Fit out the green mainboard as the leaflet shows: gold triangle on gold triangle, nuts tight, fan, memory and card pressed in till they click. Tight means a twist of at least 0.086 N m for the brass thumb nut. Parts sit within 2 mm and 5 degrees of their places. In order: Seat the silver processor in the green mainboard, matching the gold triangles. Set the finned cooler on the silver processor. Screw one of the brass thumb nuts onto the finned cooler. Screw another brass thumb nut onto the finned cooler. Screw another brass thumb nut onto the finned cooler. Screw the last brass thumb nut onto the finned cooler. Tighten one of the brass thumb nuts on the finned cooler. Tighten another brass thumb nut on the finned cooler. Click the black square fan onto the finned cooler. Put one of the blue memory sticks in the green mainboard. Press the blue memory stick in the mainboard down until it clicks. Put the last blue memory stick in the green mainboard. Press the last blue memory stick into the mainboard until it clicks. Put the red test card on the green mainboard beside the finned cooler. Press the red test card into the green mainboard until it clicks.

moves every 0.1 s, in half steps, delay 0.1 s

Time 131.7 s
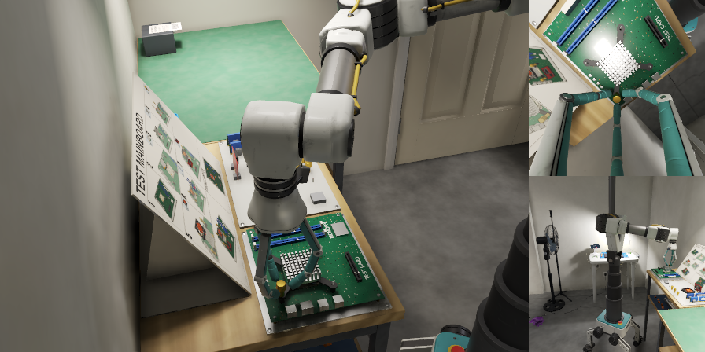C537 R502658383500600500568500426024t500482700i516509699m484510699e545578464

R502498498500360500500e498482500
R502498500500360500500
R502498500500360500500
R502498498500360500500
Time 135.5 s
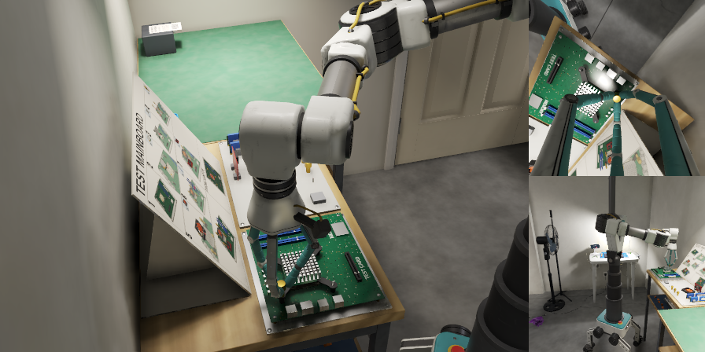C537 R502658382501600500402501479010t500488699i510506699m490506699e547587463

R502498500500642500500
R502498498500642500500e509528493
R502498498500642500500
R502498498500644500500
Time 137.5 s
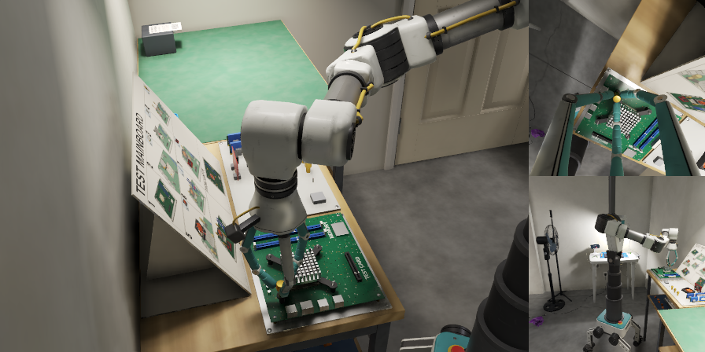C537 R502659382500600500458500591015t500486700i512507699m488507700e549595461

R502498500500362500500t500496500i504501500m497503500
R502498500500360500500t500496500
R502498498500360500500i502501500m497501500
R502496498500360500500e492468503
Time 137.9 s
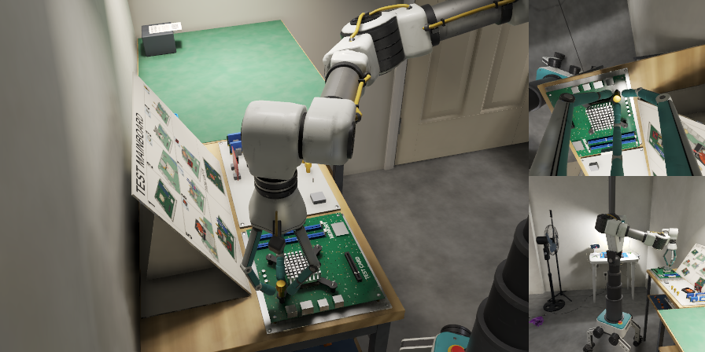C537 R502659383500600500409500542023t500482700i516508700m485509700e548591463

R502498498500362500500
R502498500500362500500
R502498500500362500500
R502498500502360498500
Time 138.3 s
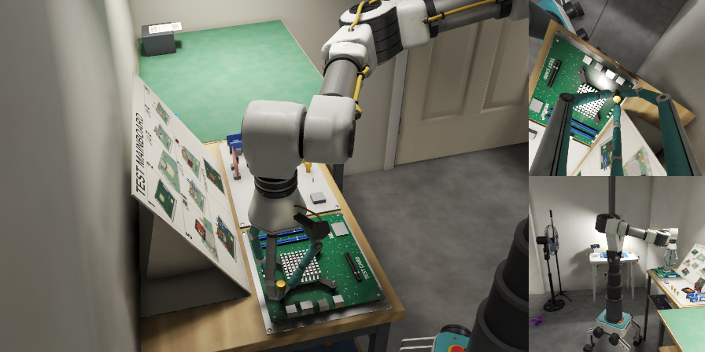C537 R502658382500600500407500464024t500482700i516509700m484509700e547586463

R502498498502360500500e494474499
R502498498500360500500
R502498498500360500500
R500496500500362500500
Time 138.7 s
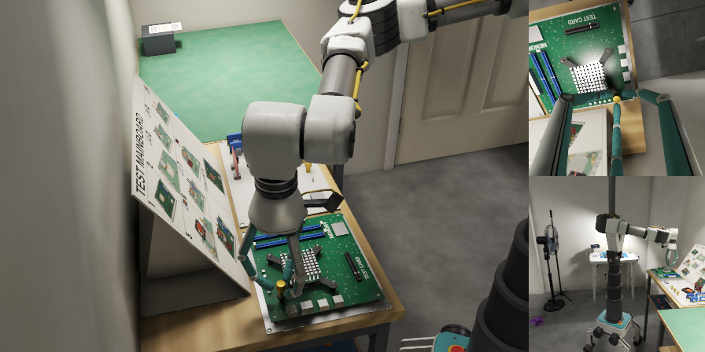C537 R502658383500600500471500404024t500482700i516509700m484509700e546581464

R502498498500362500500e496480498
R502498498500362500500
R502498500500360500500
R502498498500360500500
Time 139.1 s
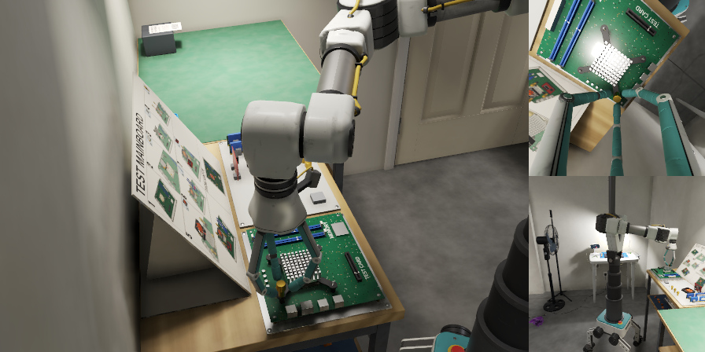C537 R502658382500600500539500408024t500482700i516509700m484509700e545579464

R502498500500360500500
R502498500502360500500e498486498
R502498500502360500500
R502498498500360500500
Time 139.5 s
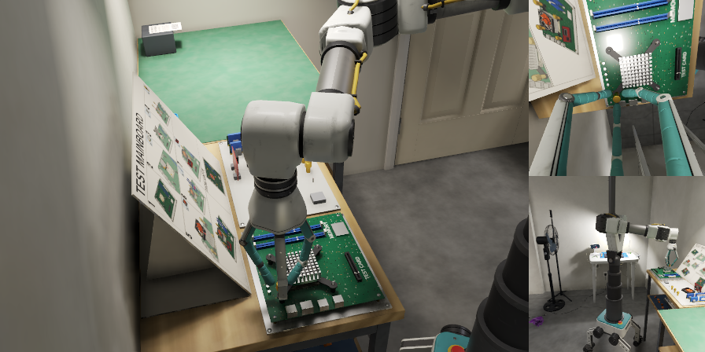C537 R502658383500600500594500465024t500482700i516509700m484509700e545577464

R502498498500362500500e498486500
R500498500500362500500
R500498500500362500500
R502498498500366500500t500503500i498499500m503498500
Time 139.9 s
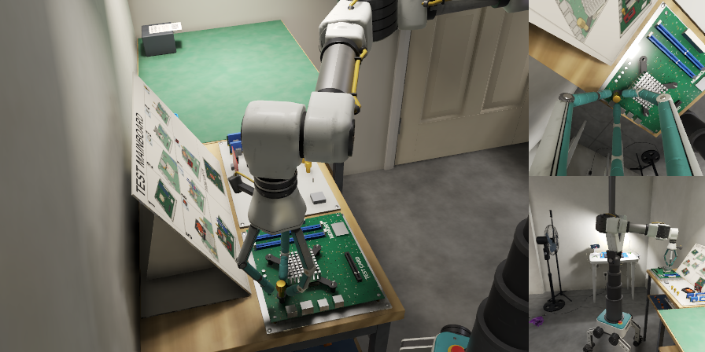C537 R502658383500600500586500551024t500482700i516509699m484509700e545574463

R502498498500398500500t500506500i496498500m505497500
R502500498500438500500i496498500
R502500500500472500500t500506500i496498500m505497500
Rt500501500i496498500m505497500
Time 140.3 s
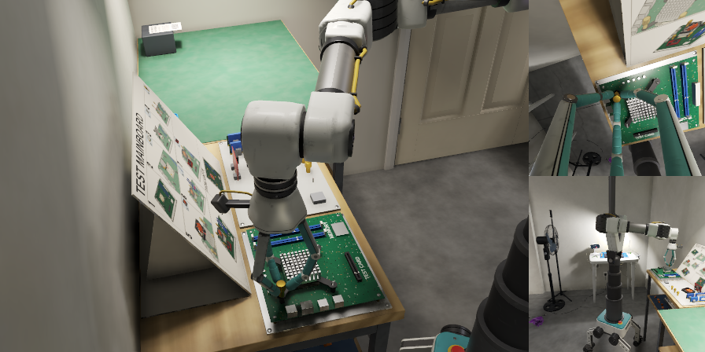C537 R502658382500600500554500584014t500487700i512507699m488507700e545574463

Ri500499500m500500499
R502498500t500507498i494497498m506496497
Rt500512496i489494496m512493495
Rt500515494i485491493m517491493
R502498498500524500500t500510496i490494496m512494496e500496500
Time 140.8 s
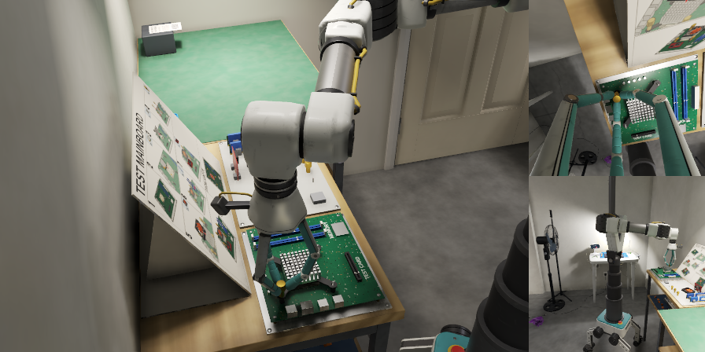C537 R502658382500600500553500585011t500488700i510506699m490506699e545574464

R502498500500568500500m511493496
R502498500500608500500
R502498500500632500500e502508502
R502498500500640500500
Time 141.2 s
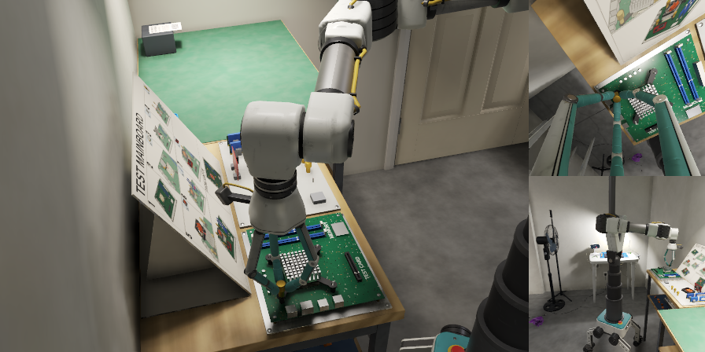C537 R502659382500600500587500550011t500488699i510506699m490506699e545575464

R502498500500642500500
R502498500500642500500t500511496i488493495m512492495
R502498500500640502500t500512496i486493494m514491494e500508500
R502498498502640500500t500513495i485492493m515490493
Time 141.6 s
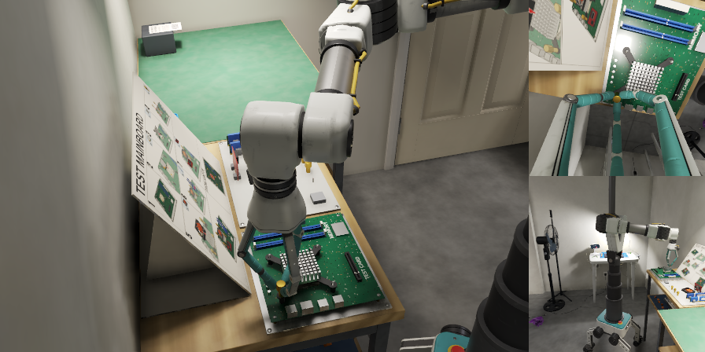C537 R502659383500600500598500481011t500489699i510506699m490506699e545576464

R502498498500640500500i485491494
R502498498500642500500t500513496
R502496500500642500500
R502498500500642500500e502512500
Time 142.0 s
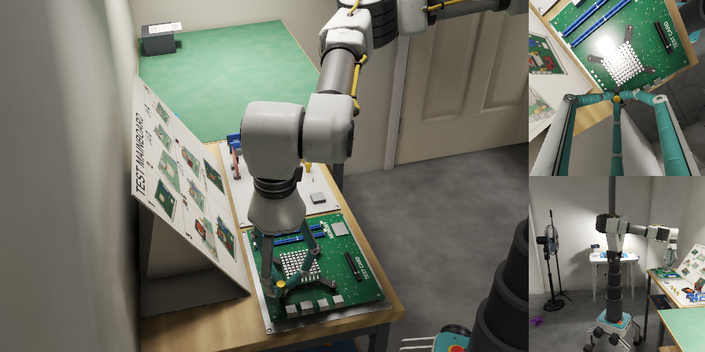C537 R502659382500600500554500416010t500489699i510506699m490506699e545578464

R502498498500642500500
R502498498500642500500
R502498498500642500500
R502498500500640500500
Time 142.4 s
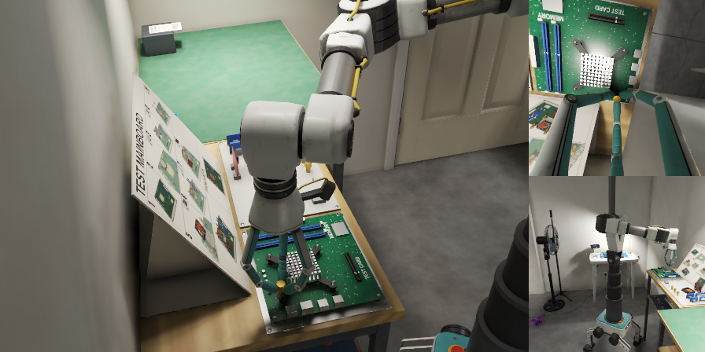C537 R502659382500600500465500406010t500489699i510506699m490506699e546582463

R502498500500640500500e504518500
R502498500500642500500
R502498498502642500500t500509497i489494496m510492496
R502498498502642500500t500510497i487493495m511491496
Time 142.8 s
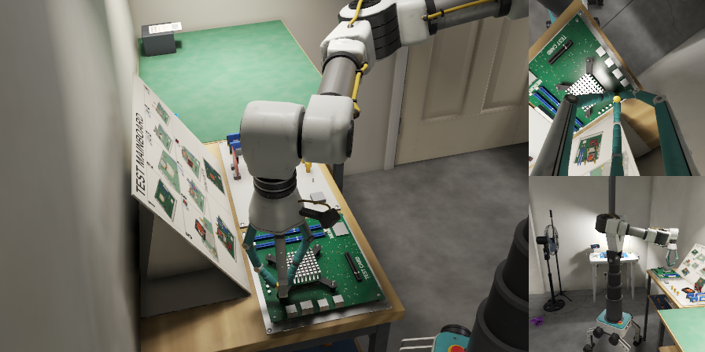C537 R502659382500600500412500452010t500489699i510506699m490506699e546584464

R502498500500642500500t500511496i486492494m513490495e504522496
R502498500500642502500t500513495i485491493m515489493
R502498500500640502500
R502498500500640500500
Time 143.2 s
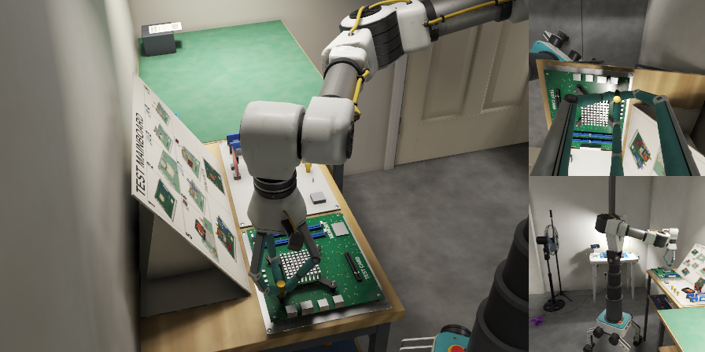C537 R502659382500600500405500531010t500489699i510506699m490506699e547588463

R502498500500640500500e509530493
R502498500500642500500t500509497i489494496m510492496
R502498500500642500500m511492496
R502498500500618500500t500511497i487493495m512491495
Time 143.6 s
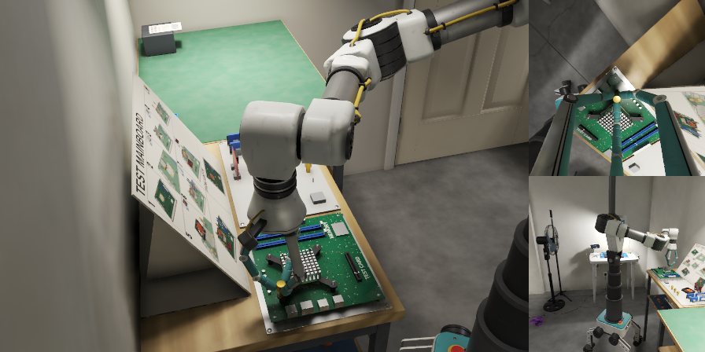C537 R502659382500600500466501594011t500488699i510506699m490506699e549595461

R502498498500574500500t500513496i485492494m514490494
Rt500511497i487493495m512491495
Rt500509497i489494496m510493496
hold
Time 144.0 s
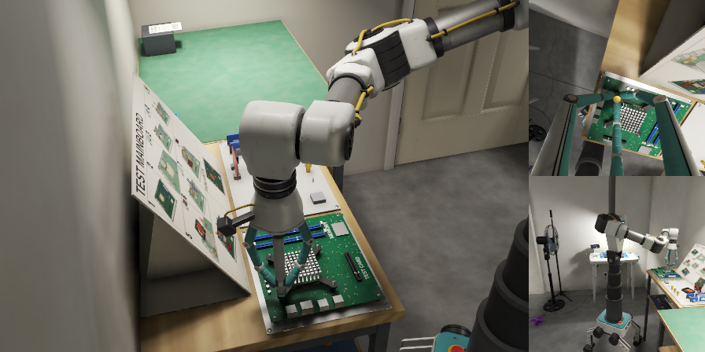C537 R502659382500600499498501600011t500488700i510506699m490506699e550598460

hold
Rt500505499i495497498m505496498
Rt500500501i499500500m500499500
Rt500499500i501500500m499500500
R502498500t500498500i501501500m499501500
Rt500498499i502501500m498501500e498494502
Rt500497500i502501500m498501500
Rt500496500i503502500m497502500
hold
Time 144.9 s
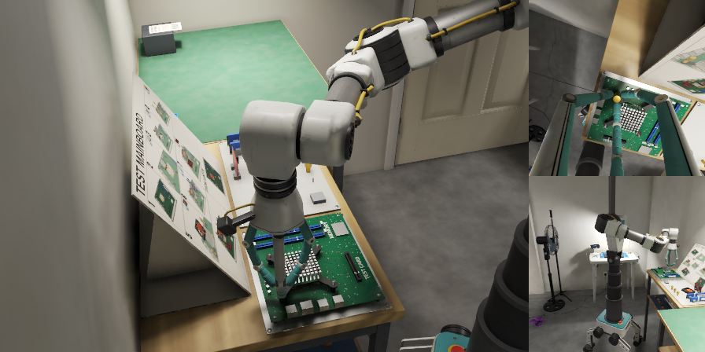C537 R502659382500600500498500600018t500484700i513508700m486508700e550597461

Ri502501500m498501500
hold
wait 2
R502480498
R504464502t500499500i501500500m499501500
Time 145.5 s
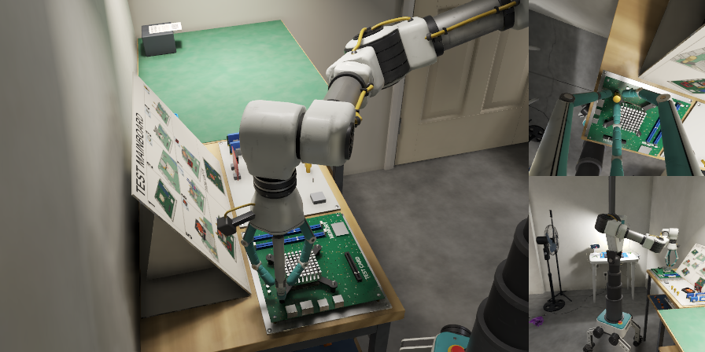C537 R502658383500600499498501600024t500482700i516509700m484509700e550597461

R508456525
R511464553502496500500
R516476590502474500500e503496591
R519486612500448500500e507494615
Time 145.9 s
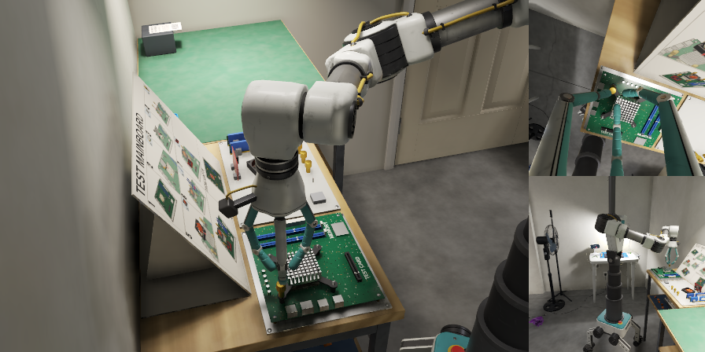C537 R503653387500600500497500600026t500481700i517509700m483510700e550595464

R523492621500418500500e512488626
R523496615500396500500e512458628
R522498607500382498500e513446616
R518496602502376498500e518448606
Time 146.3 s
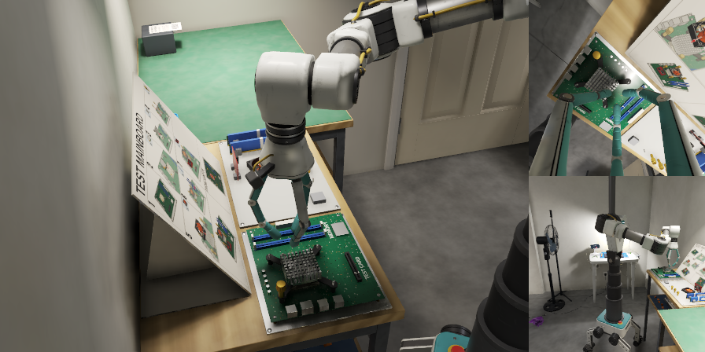C537 R507652407499600500452500587026t500481700i517509700m483510700e551593484

R519498600502374498500e527466599
R519498600500374498500e533472596
R519500600500376498500
R519498600500376498500
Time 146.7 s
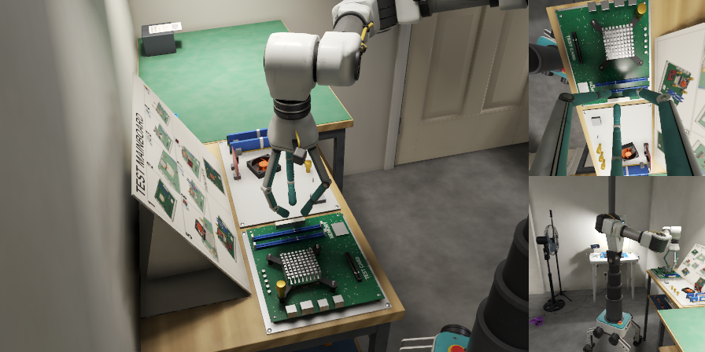C537 R510651424500600500406500533026t500481700i517509700m483510700e555586502

R519500598502374500500
R519498598502374500500
R519498598502374500500
R519498598500374498500
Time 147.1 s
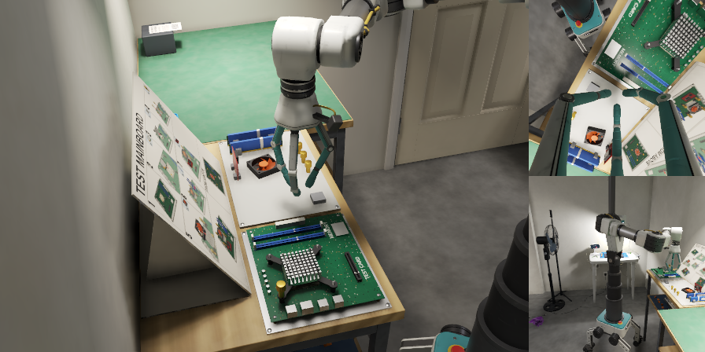C537 R513651444499600500411499455026t500481700i517509700m483510700e565582519

R518498602500374498500e557472576
R520500606500378498500
R521502615502398500500
R523508617502422500500e578502570
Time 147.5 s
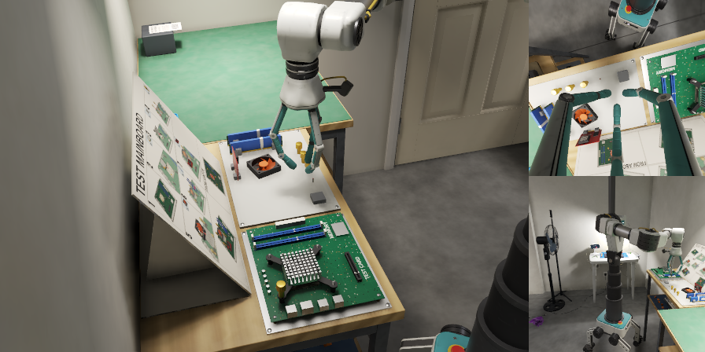C537 R516652462500600500460500408026t500481700i517509700m483510700e575578532

R518516602502454500500
R515524578
R508526545
R504524520
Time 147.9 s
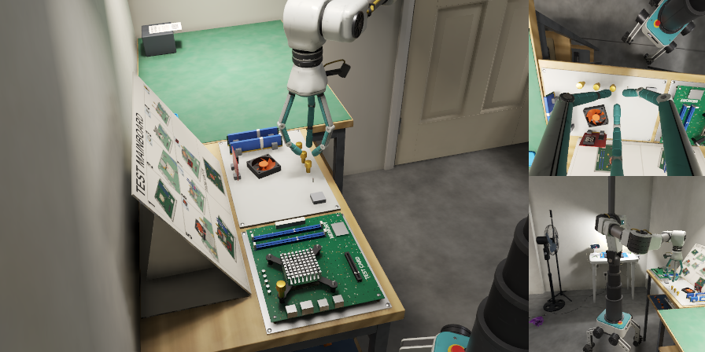C537 R519655476500600500479500402026t500481700i517509700m483510700e584579539

R501518506
R500512500500500500500
R500508498
hold
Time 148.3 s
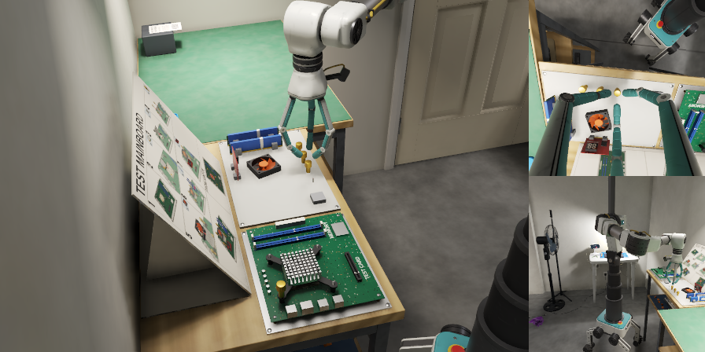C537 R519658478500600500480500402026t500481700i517509700m483510700e586581540

R502502496
hold
hold
hold
hold
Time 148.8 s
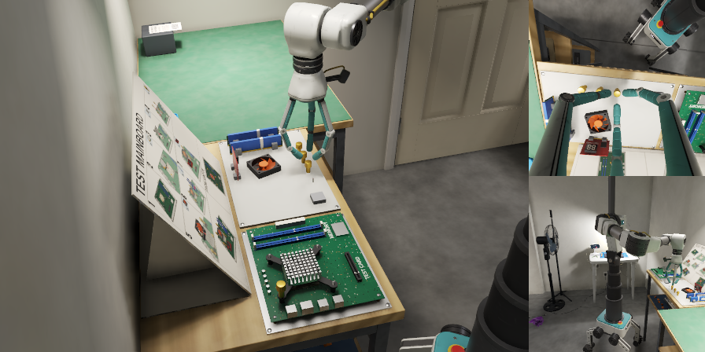C537 R519659478500600500480500402026t500481700i517509700m483510700e586581540

hold
hold
R500498496
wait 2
R500514496
R500528496
R502536496
R502532498
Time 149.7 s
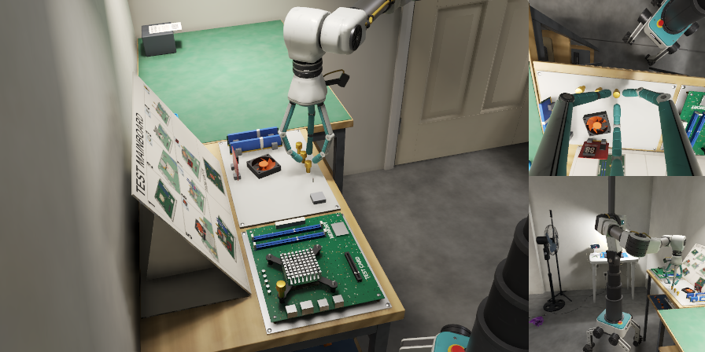C537 R519662477500600500480500402026t500481700i517509700m483510700e586582540

R502520498
R500512498
hold
hold
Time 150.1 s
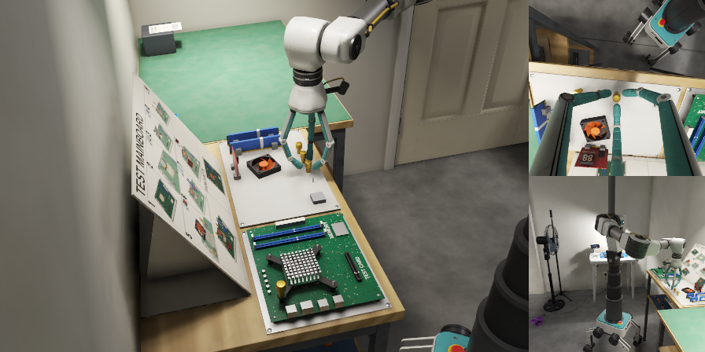C537 R519666478500600500480500402026t500481700i517509700m483510700e586585539

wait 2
Rt500506500i495497500m505497500
hold
Rt500506500i495497500m505497500
Rt500506500i495497500m505497500
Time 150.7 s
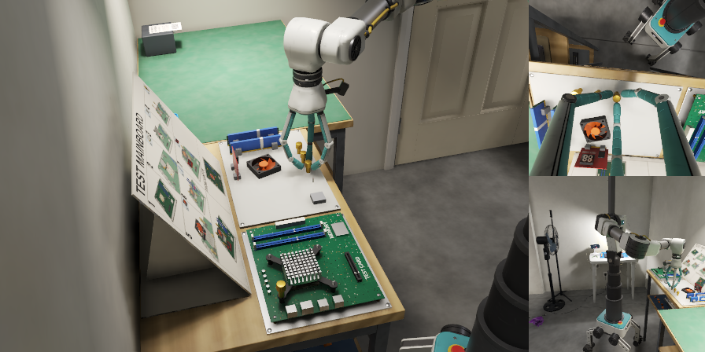C537 R519666478500600500480500402017t500486700i513507700m487508700e586585539

Rt500502500i495497500m505497500
Rt500504498i496498498m504497498
Rt500509496i490494495m510494495
Rt500514495i485491493m515491493
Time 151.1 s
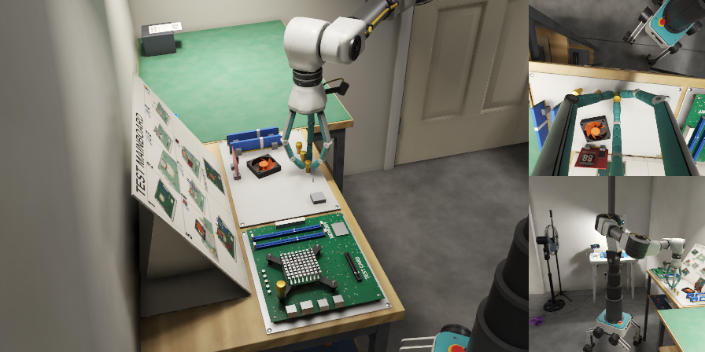C537 R519666478500600500480500402012t500488700i511506700m489506701e586585539

R502490496t500513495i484490493m516491493
R502472496m516491493
R501452492
R501434486
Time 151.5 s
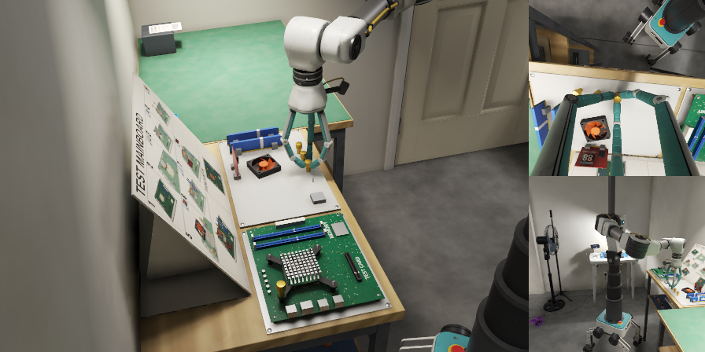C537 R519664477500600500480500402010t500490699i510506699m490506699e586583539

R503428472500496500500
R501428452500492500500
R502442434500472498500
R502458418500438498500
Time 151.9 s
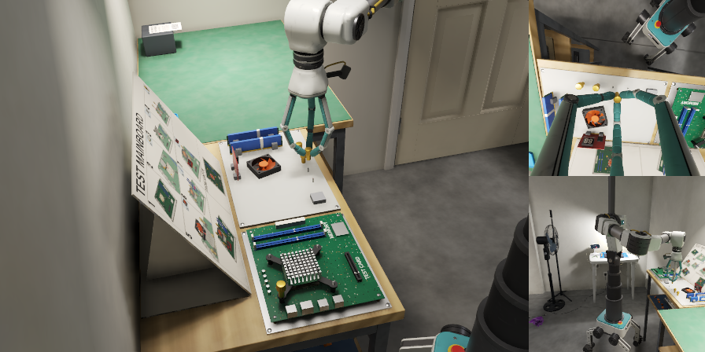C537 R519652473500600500482500402010t500490699i510506699m490506699e582579538

R502474414502408500500e451478463
R502486418500390500500
R501494424500384500500
R501496430500380500500
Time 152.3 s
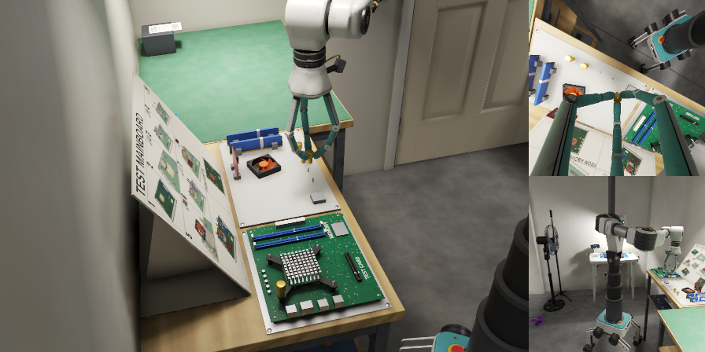C537 R519648459500600500533500406010t500490699i510506699m490506699e573576531

R502498432500380500500
R502498432500380500500
R502498432500380500500
R503498430500380500500e466488459
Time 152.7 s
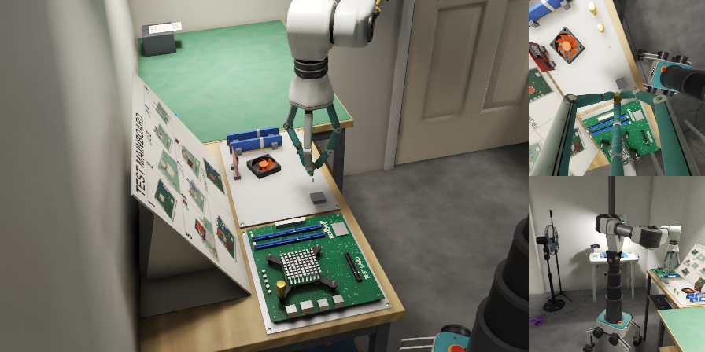C537 R519648449500600500581500441010t500490699i510506699m490506699e569575526

R503498430500380500500
R503498430500380500500
R503498430498380500500
R502498432498380500500
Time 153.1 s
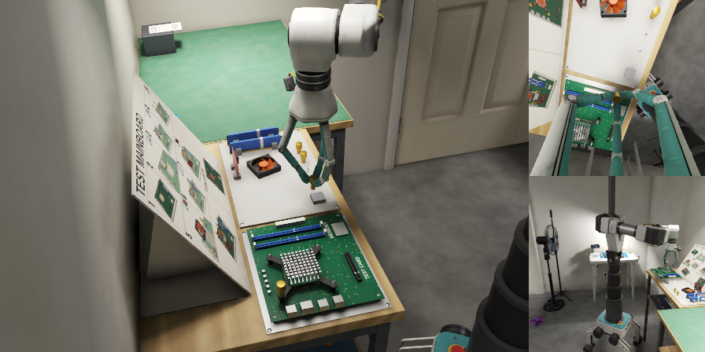C537 R519648438500600500600500507010t500490699i510506699m490506699e562573518

R501498430498380500500
R501498428500380502500
R502502420500390502500
R503508408500410502500
